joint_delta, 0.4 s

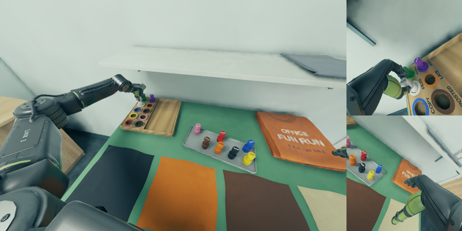R joints 30 126 -19 133 103 -47 34, 343 -358 224, 0 0 -100, 100 0 0, 96, tips 15 -12 123, 21 106 124, 4 106 125, -13 107 122, -28 104 102. L joints 85 58 -89 71 62 -44 35, 653 441 83, 18 5 -98, -97 -16 -19, 20, tips 15 -26 125, 23 -60 125, 7 -62 125, -10 -43 56, -22 -42 51. Torso joints 336. Base. Head 18 42. Camera 101 26 512, 71 23 -67, 31 -95 0

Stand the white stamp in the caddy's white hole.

L487498499497492512507485t501484496i499505498m499510496r500500500l500500500 B500500500
